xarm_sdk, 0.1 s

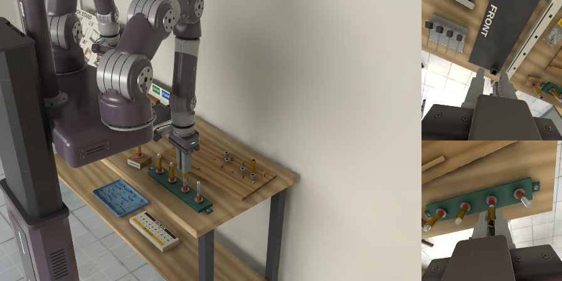R 295 -66 856, -1 0 -100, 0 -100 0, 15. L 319 421 982, 0 0 -100, 34 -94 0, 27. Base. Camera -435 -1180 1749, 51 69 -52, 80 -60 0
right.set_servo_cartesian([294.6, -66.1, 856.4, 179.8, 0.3, -0.2])
right.set_gripper_position(134)
left.set_servo_cartesian([319.4, 421.1, 982.0, 180.0, 0.2, 19.8])
left.set_gripper_position(243)
base.move(0.0, 0.0, 0.0)

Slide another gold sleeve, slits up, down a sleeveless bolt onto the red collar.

right.set_servo_cartesian([294.1, -65.8, 832.8, 179.9, 0.1, 0.0])
right.set_gripper_position(0)
left.set_servo_cartesian([319.5, 421.2, 981.9, 180.0, 0.2, 19.8])
base.move(-0.2, 0.1, 0.0)
